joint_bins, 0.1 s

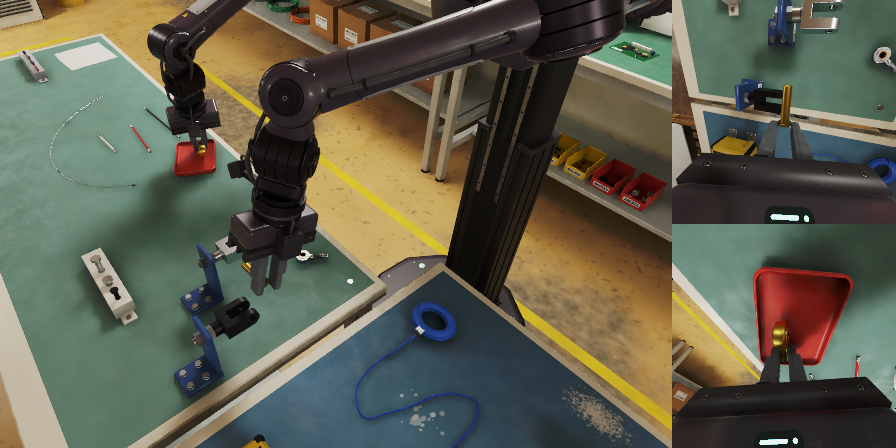R joints 70 42 -93 51 -75 -17 26, 533 -446 22, -8 -28 -96, 96 -27 0, 11. L joints 98 15 -121 63 -59 7 54, 660 132 151, 25 2 -97, -97 -4 -25, 19. Torso joints 850. Base. Camera 834 544 685, -42 -59 -69, -81 59 0

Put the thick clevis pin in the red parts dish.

128 128 128 128 128 128 128 48 128 128 128 128 128 128 128 0 128 128 128 128
